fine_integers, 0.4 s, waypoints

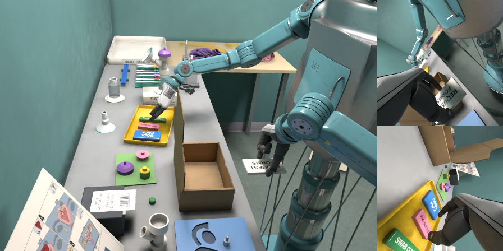R 588 -321 66, 54 -19 -82, 33 94 0, 26, tips 15 19 125, 16 75 126, 6 43 75. L 352 199 213, 17 -1 -99, 7 100 0, 34, tips 15 -12 125, 16 -79 126, 6 -44 66. Base. Camera 681 766 684, -19 -84 -52, -98 18 6
58804,-32089,6568,4274,24989,-1299,2551,1527,1882,12454,1564,7522,12551,611,4344,7477,35206,19850,21294,969,29671,-95,3383,1533,-1241,12460,1557,-7878,12571,621,-4371,6568,0,0,0

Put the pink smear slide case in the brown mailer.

59878,-32589,1940,4393,24966,-1341,2588,1517,1895,12454,1562,7529,12553,575,4352,7441,35206,19877,21271,970,29672,-99,1989,1575,-1855,12431,1593,-7317,12526,618,-4371,6635,5,-22,-1
